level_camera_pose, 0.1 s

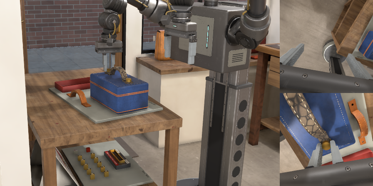R -127 436 1738, 0 100 0, -94 0 -35, 21. L 140 295 1354, 0 100 0, -59 0 81, 110. Base. Camera 586, 1 30 95, 100 -2 0
R468609684500600500406500465021 L535574588500600500441500581110 B500500500

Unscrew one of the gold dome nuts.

R468609684500600500433500425012
